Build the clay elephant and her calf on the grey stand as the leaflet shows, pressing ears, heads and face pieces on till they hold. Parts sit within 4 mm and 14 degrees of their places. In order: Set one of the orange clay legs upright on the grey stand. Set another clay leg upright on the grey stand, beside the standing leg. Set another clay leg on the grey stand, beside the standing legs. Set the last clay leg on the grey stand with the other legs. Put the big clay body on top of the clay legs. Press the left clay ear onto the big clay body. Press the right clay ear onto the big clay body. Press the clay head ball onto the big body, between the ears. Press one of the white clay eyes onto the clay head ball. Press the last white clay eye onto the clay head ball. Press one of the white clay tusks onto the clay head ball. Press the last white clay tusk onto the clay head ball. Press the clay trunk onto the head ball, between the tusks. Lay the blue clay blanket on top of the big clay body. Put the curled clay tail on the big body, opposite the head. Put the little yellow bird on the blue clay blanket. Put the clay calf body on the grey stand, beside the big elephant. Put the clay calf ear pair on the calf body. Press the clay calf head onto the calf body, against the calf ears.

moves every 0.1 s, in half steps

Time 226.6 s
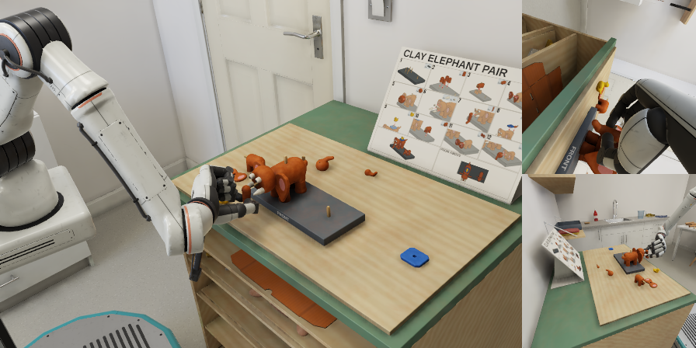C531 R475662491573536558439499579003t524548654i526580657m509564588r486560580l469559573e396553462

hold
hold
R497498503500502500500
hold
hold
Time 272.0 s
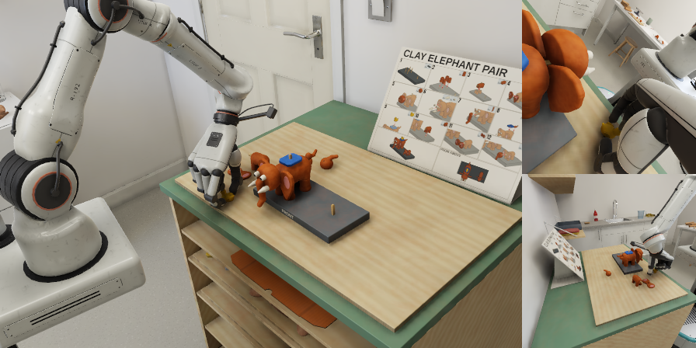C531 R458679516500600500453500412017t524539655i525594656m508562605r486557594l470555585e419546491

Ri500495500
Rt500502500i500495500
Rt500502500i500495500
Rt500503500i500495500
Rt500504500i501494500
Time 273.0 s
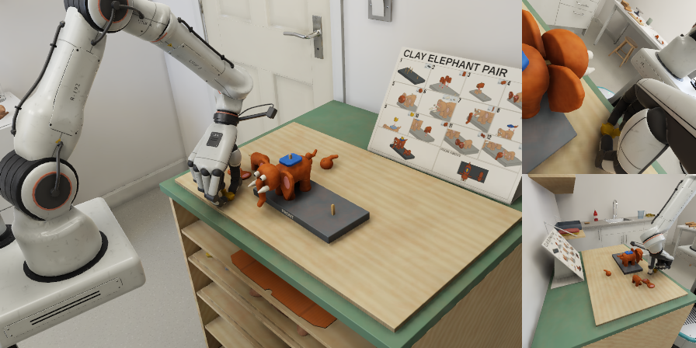C531 R458679516500600500453500412009t525544654i525586656m509562601r486557591l470555582e419546491

R501464497500494500500t501511496i502489496m500500495r500500496l501501496
R507444497500480500500r499500496
R518428497500468500500m500500496r499500496l500501497
R536414494499456498500m500500496r500501496l500501497
R555406491497450499500
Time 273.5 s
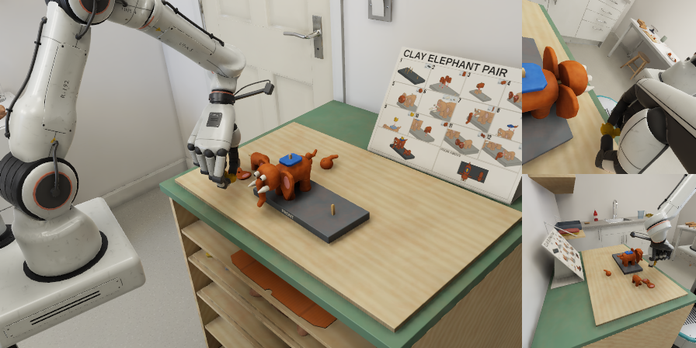C531 R463663515500600500474500404009t524544654i525586657m509562595r486557585l470557577e412539485

R571404489498446501500m500500496r500501496l500501497
R582408488498446501500
R592416487497444499500m500501497r499501497l500501497
R598428486498442496500
R600450485498442496500m500502498r500502498l500501499
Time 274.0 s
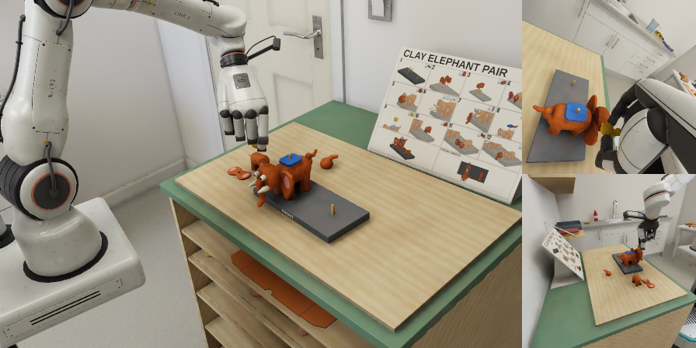C531 R485640513499600500526500403009t525544654i525586657m509563590r486559580l469559573e407534476

R592476487498444496500
R569506489498452496500
R540530492500462496500r499502499
R516536496500476496500
R504528498500490496500
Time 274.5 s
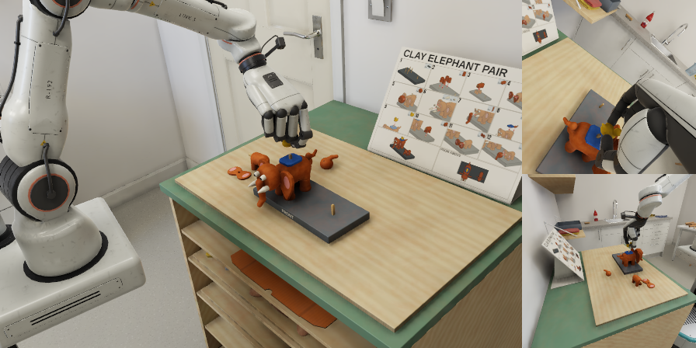C531 R501643511499600498561500421010t525544654i525586657m509564589r486561579l469559572e408533473

R499516498
R499506498
hold
hold
hold
R498502496498500496500
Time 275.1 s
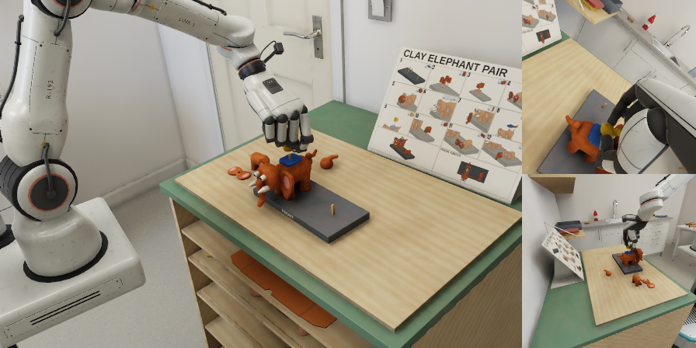C531 R501645511500600499562499421010t525544654i525586657m509564589r485561579l469559572e408533473

R498508496495500493500
R499510498495500493500
R500510500
R497510499
R497510497
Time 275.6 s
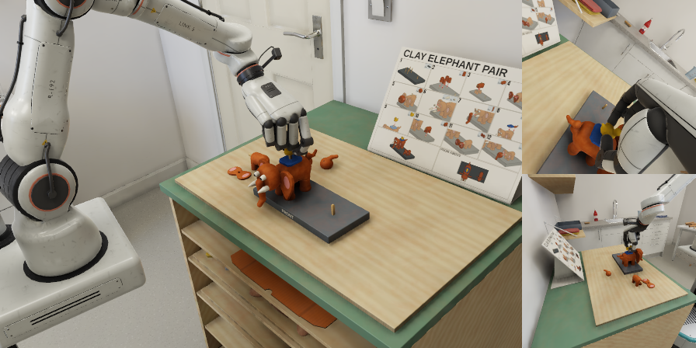C531 R501648511504600496561494421010t525544654i525586657m509564589r485561579l469559572e409534475

R499510498
R499510498
R499510498
R499510498
R499506498
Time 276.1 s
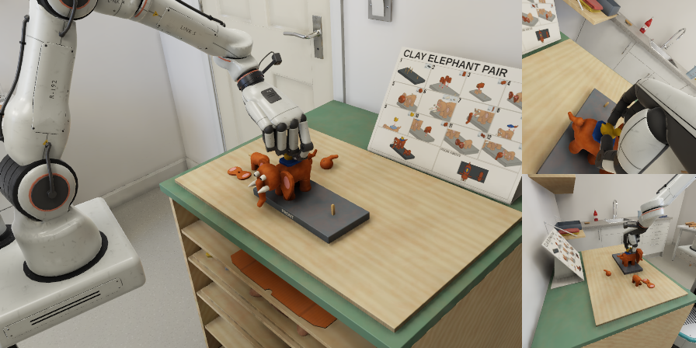C531 R501651511504600496561494421010t524544654i525586657m509564589r485561579l469559572e410535476

R499498498
hold
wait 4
Rt502509497
R499498498t501505499i501495498
R499494498t499500500i500500501
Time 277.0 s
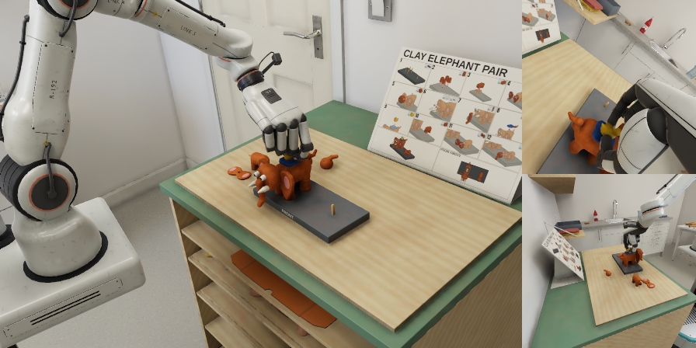C531 R501651510504600496562494421010t525544654i525586657m509564589r485561579l469559572e409535476

R499492498t500499500i500501500
R499490498t500498499i500502499
R499486498t500498499i500502499
R499480498t500497500i500503499
R499476498t499492501i498510500m500498507r500499502l500499502
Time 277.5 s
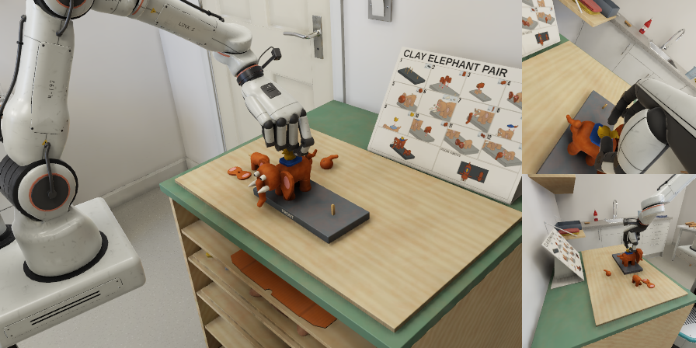C531 R501647511504600496561494421016t524540654i525590656m509564589r485561579l469559572e408534475

R499474498t498489504i498512501m500499508r500497509l501497507
R499468498t499492501m500499508r500498506l501498505
R497466499500502500500m500500509r500498509l501498508
R493468505502514499500t500500499m500499508r500499507l501499506
R489476515503530501500r500499507l501499506
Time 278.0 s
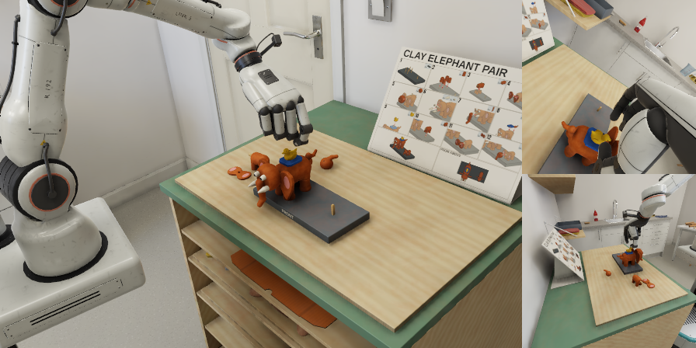C531 R500639512504600497556495417029t523531655i523601658m509562603r486558591l469556583e407533473

R479488539501544502500m500500503r500500503l501500502
R468502558501556502500r500500501l501500501
R456520578503564501500
R453536586503566501500
R450548589503570503500
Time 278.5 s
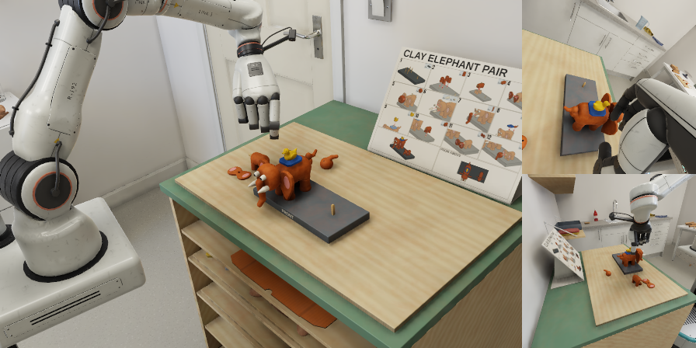C531 R490643530503600496503496400029t523532656i523601658m509562605r486558593l470556584e417544490

R448554590505570502500
R450558585505570502500
R455562576505568502500
R466560559507560501500
R474552543507550501500
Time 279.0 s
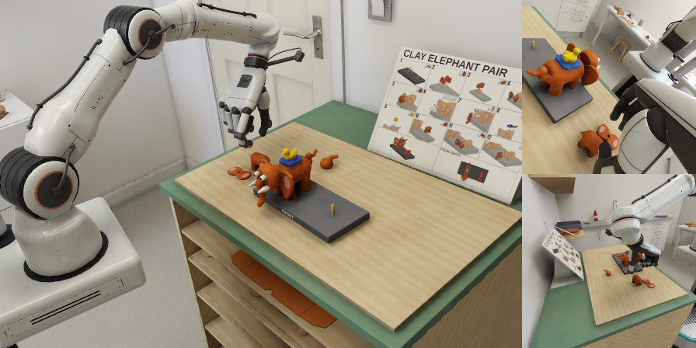C531 R478658551501600497445499417029t523532656i523601658m509562605r486557593l470556584e428565506

R484540524507540501500
R494530511505530502500
R499514503505516502500
R499504498
hold
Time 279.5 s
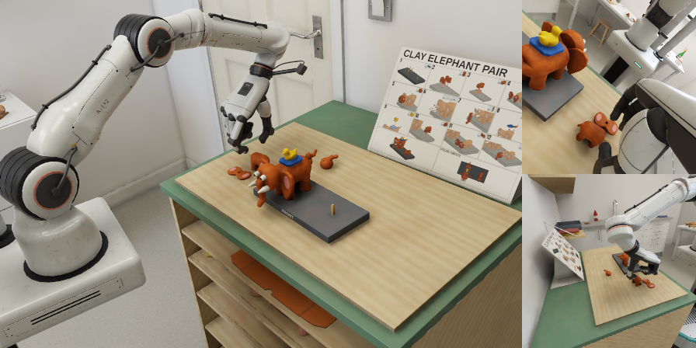C531 R477664554500600499430500428029t523532656i523601658m509562605r486557593l470556584e431570507

hold
hold
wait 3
R500500496
hold
hold
